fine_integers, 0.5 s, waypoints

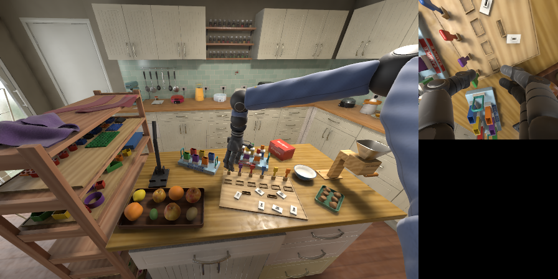R 740 -202 134, -2 2 -100, -73 69 3, 50, tips 0 -37 177, 15 35 179, -15 35 178. Base. Head -5 30. Camera 148 -14 639, 86 -8 -50, -9 -100 0
74013,-20232,13389,12408,-28729,-401,4976,0,-3708,17657,1517,3501,17853,-1517,3535,17842,0,0,0,-903,5155

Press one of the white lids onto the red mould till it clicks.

65297,-30809,9791,9277,-29851,-246,4971,0,-3719,17653,1517,3539,17860,-1517,3547,17835,-4,-1,-5,-878,5155
